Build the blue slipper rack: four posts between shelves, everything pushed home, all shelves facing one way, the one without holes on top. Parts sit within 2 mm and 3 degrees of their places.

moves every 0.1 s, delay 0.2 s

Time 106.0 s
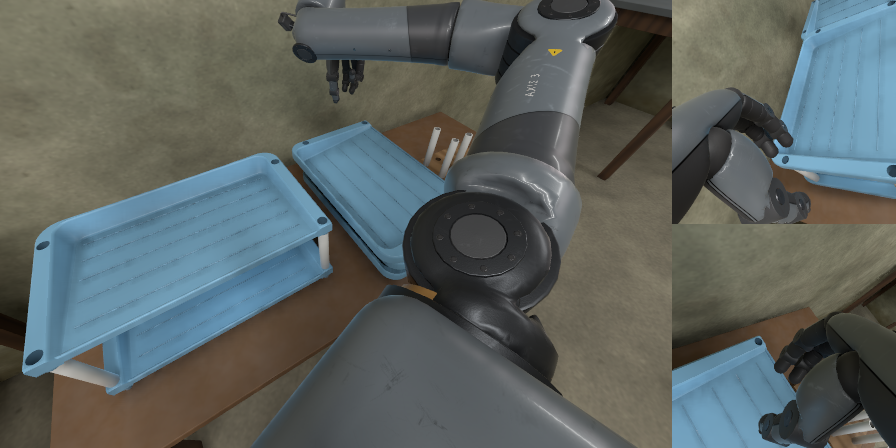C548 R504571425501600500552500585042t517517624i526576624m506576624r487540566e562525345 L373545283500600500467500405047t517485623i526422624m506421624r485422621e385554197 E450550

Re501508502
R501501500e502511502
Re501510502
Re501510502
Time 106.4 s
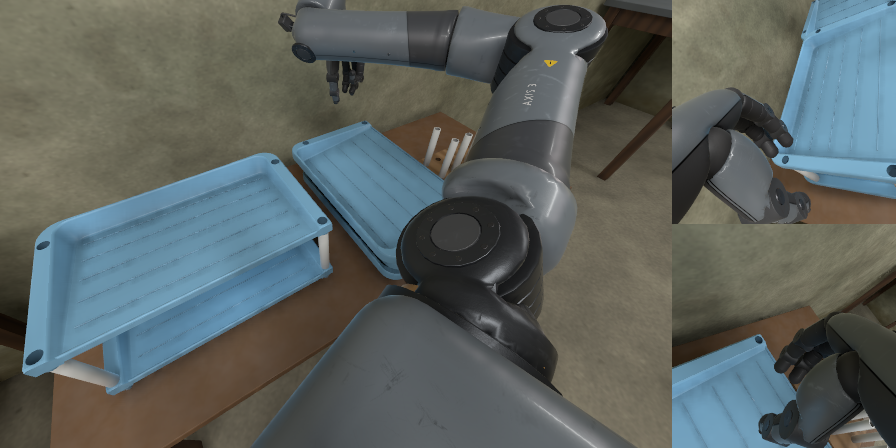C548 R504571425500600499552500585042t517517624i526576624m506576624r487540566e562528346 L373545283500600500467500405047t517485623i526422624m506421624r485422621e385554197 E450550

Re501511502
Re501512502
Re500516503
Re499520504
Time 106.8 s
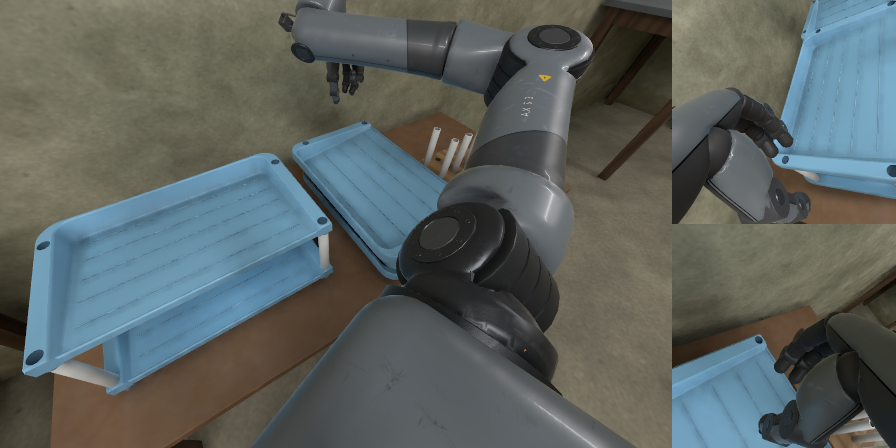C548 R504571425500600499552500585042t517517624i526576624m506576624r487540566e562533346 L373545283500600500467500405047t517485623i526422624m506421624r485422621e385554197 E450550

Re499525504
Re496527505
Re495529505
R500500500e493525504
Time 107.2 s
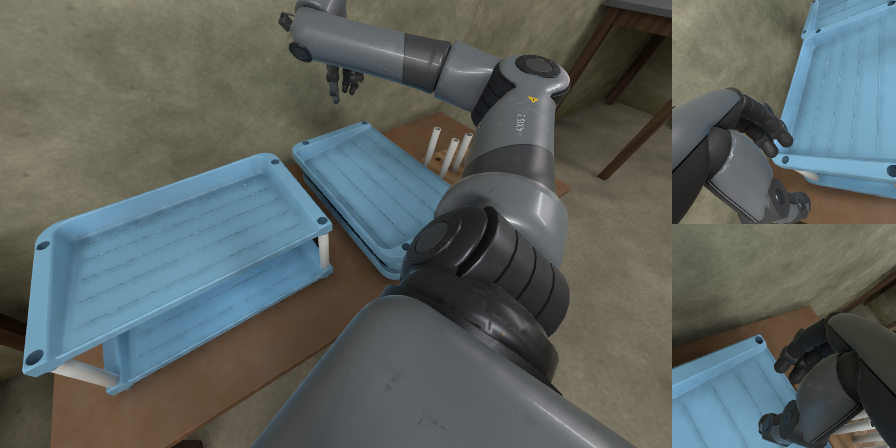C548 R504571425500600499552500585042t517517624i526576624m506576624r487540566e561543348 L373545283500600500467500405047t517485623i526422624m506421624r485422621e385554197 E450550

Re496516501
hold
hold
hold
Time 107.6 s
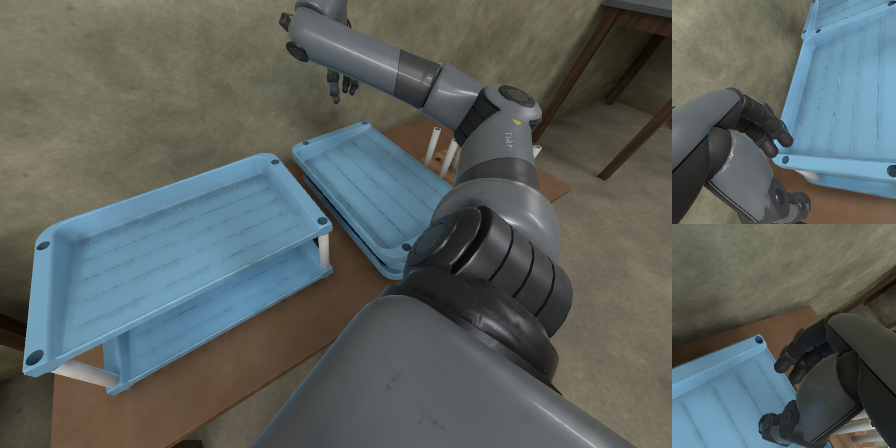C548 R504571425500600499552500585042t517517624i526576624m506576624r487540566e560551349 L373545283500600500467500405047t517485623i526422624m506421624r485422621e385554197 E450550

R500500500
B499500503
B497500510
B495500522
R499499499 B493500534
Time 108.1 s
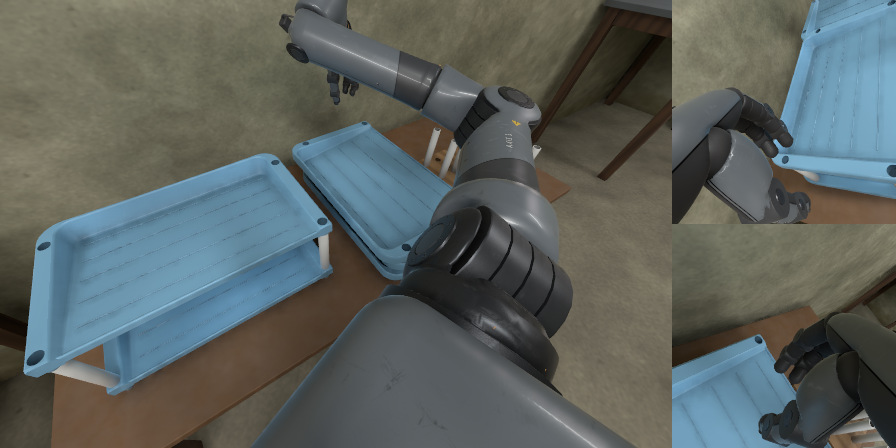C548 R504572425501600499552500585042t517517624i526576624m506576624r487540566e559550349 L373545283500600500467500405047t517485623i526422624m506421624r485422621e385554196 E450550

R498499499 L499500498 B490500544
B487499552
B485499559
R499499499 B484499566
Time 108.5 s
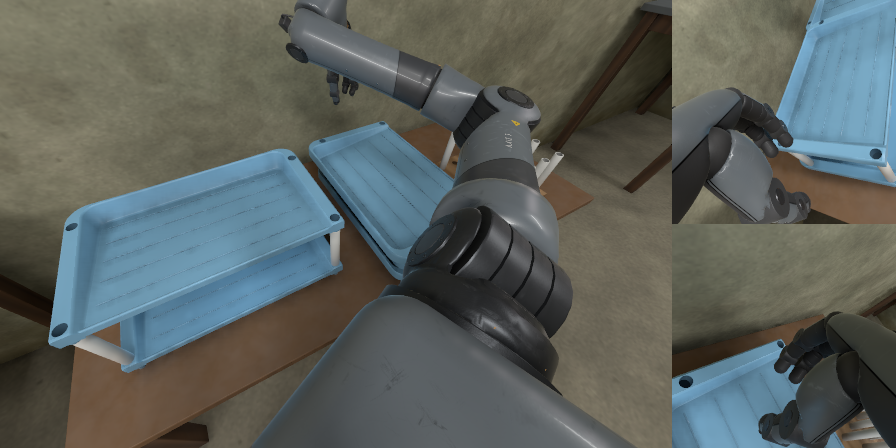C548 R504572425501600499552500585042t517517624i526576624m506576624r487540566e558551350 L373545283500600500467500405047t517485623i526422624m506421624r485422621e386554194 E450550

L500500499 B483499571
L499500499 B482499577
B481498580
B480498582
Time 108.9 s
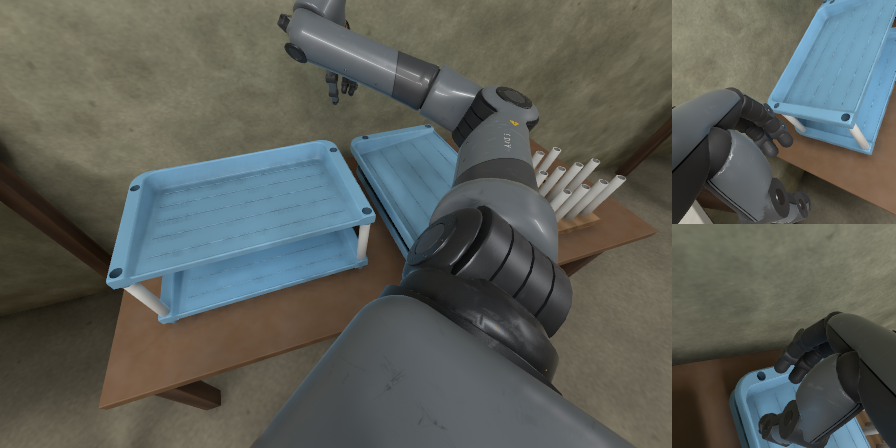C548 R503572425501600499552500585042t517517624i526576624m506576624r487540566e556551350 L373545283500600500467500405047t517485623i526422624m506421624r485422621e387554192 E450550

B480498581
R500500500 B481498579
B481498576
B482498572
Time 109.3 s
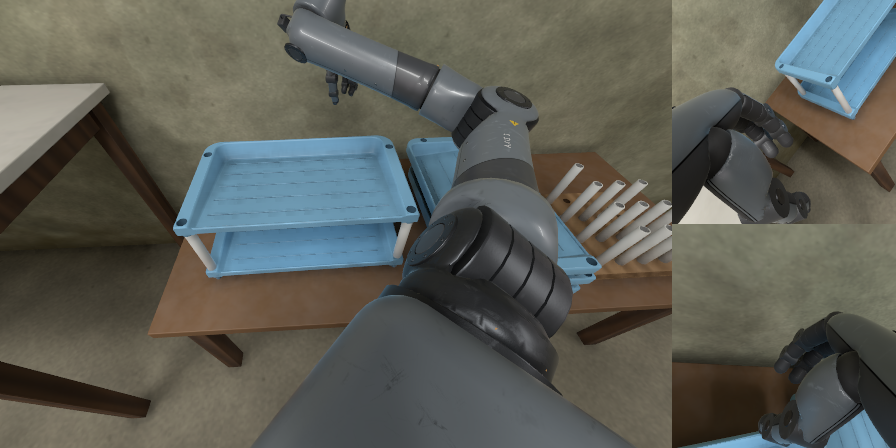C548 R503571425501600499552500585042t517517624i526576624m506576624r487540566e556551350 L372545283500600500467500405047t517485623i526422624m506421624r485422621e387554193 E450550

B484499565
B485499559
R501500501 L501500501 B487499552
B489499544
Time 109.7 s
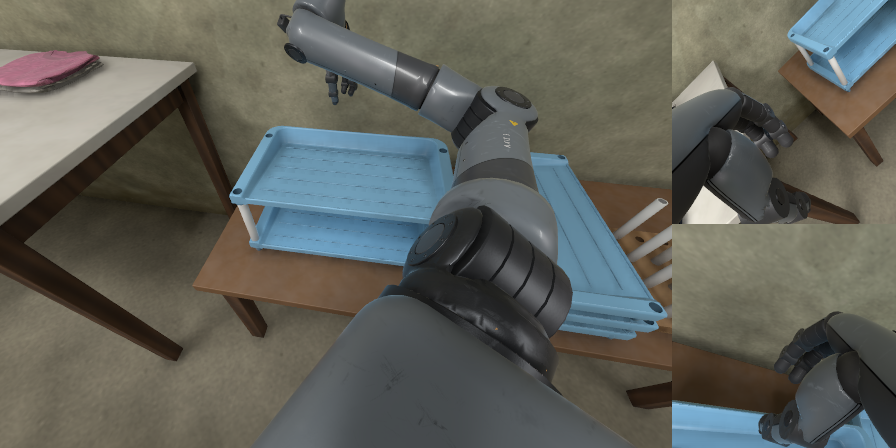C548 R503571425501600499552500585042t517517624i526576624m506576624r487540566e559551350 L372545283500600500467500405047t517485623i526422624m506421624r485422621e385554197 E450550

R501500500 B492499534
R501501500 L500500501 B494499524
L500500502 B497499513
R502500501 L501500502 B498499504
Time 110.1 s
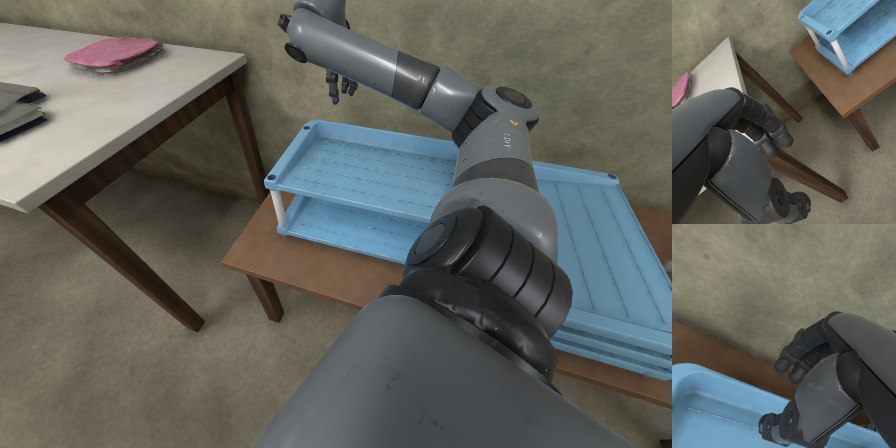C548 R504571425501600499552500585042t517517624i526576624m506576624r487540566e559551350 L373545283500600500467500405047t517485623i526422624m506421624r485422621e385554196 E450550

B493499499
B485499497
B475500494
B467500490
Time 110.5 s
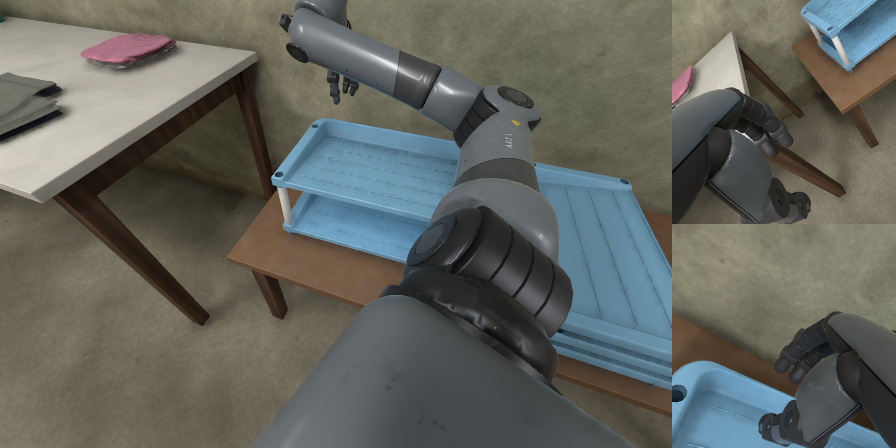C549 R504572425501600499552500585042t517517624i526576624m506576624r487540566e561550348 L373546283500600500467500405047t517485623i526422624m506421624r485422621e386554196 E450550

B459500488
B451500487
B445501485
B440501484
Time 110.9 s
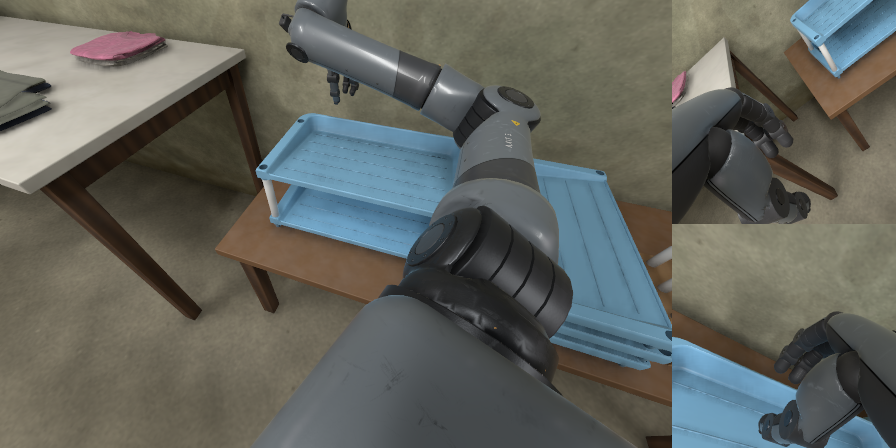C549 R504572425501600499552500585042t517517624i526576624m506576624r487540566e562550347 L373545283500600500467500405047t517485623i526422624m506421624r485422621e387554195 E450550

B436501484
B432501485
B430502484
B430502484
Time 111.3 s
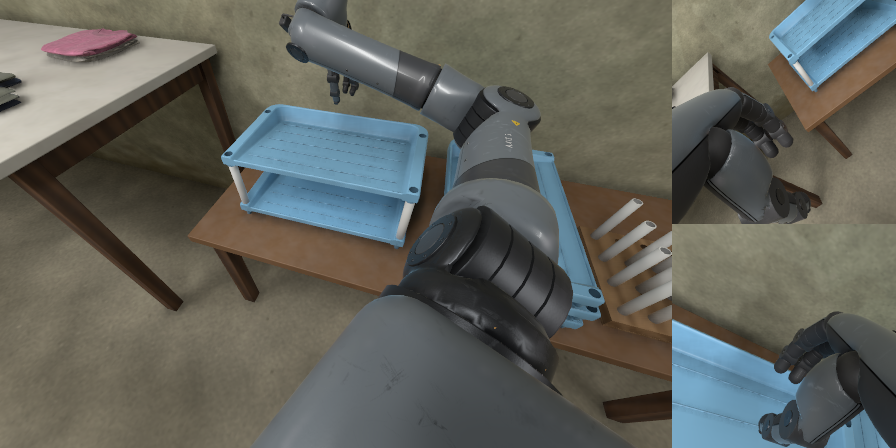C548 R504572425501600499552500585042t517517624i526576624m506576624r487540566e563550346 L373545283500600500467500405047t517485623i526422624m506421624r485422621e388554195 E450550

B431502486
B433502488
B436501489
B440501490
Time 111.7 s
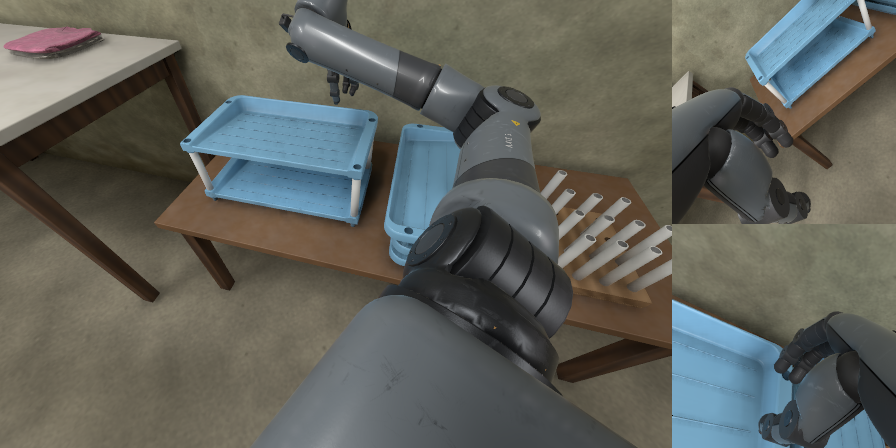C548 R504571425500600499552500585042t517517624i526576624m506576624r487540566e563551347 L373545283500600500467500405047t517485623i526422624m506421624r485422621e387554195 E450550

B445501490
B451501490
B459501493
R499501500 B467501495
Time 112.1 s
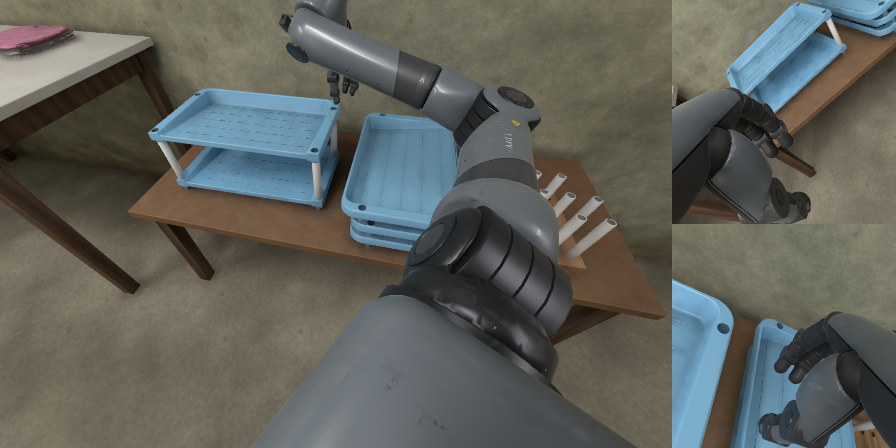C548 R504571425500600499552500585042t517517624i526576624m506576624r487540566e562551348 L373545283500600500467500405047t517485623i526422624m506421624r485422621e386554196 E450550

B475501497
B484501499
hold
L498501501
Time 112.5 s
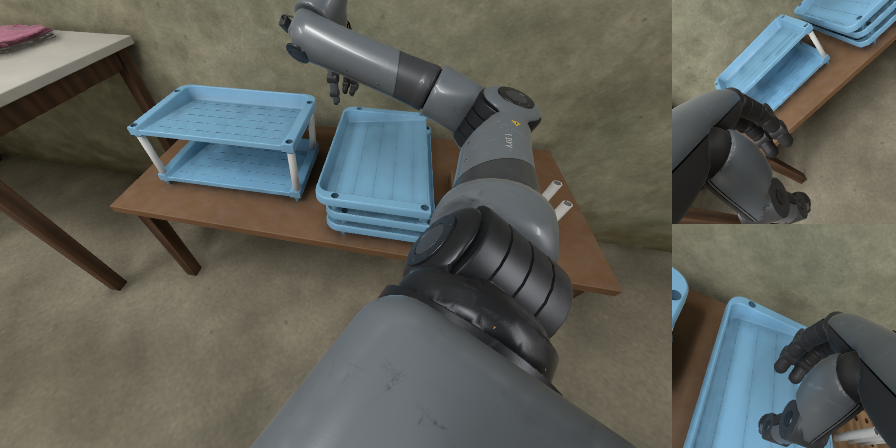C548 R504571425500600499552500585042t517517624i526576624m506576624r487540566e560551349 L373545283500600500467500405047t517485623i526422624m506421624r485422621e385554197 E450550

hold
hold
hold
hold
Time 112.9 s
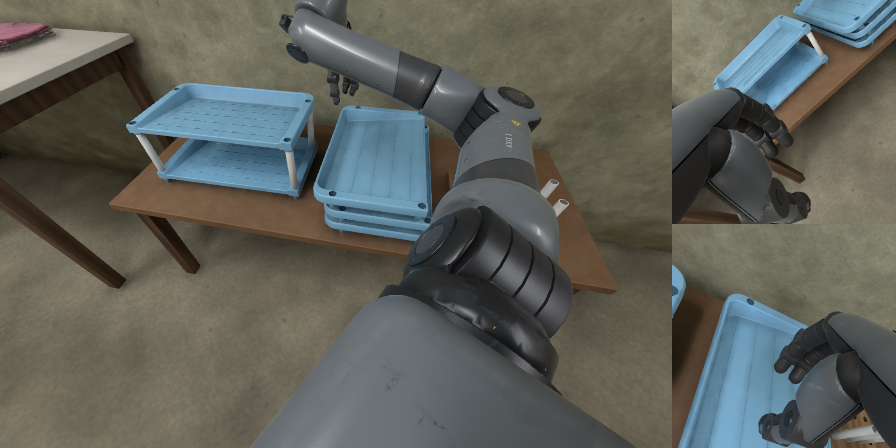C548 R504572425501600499552500585042t517517624i526576624m506576624r487540566e560551349 L373545283500600500467500405047t517485623i526422624m506421624r485422621e385554197 E450550

hold
R516500501 B500500500
R534500501500501500500
R548500501
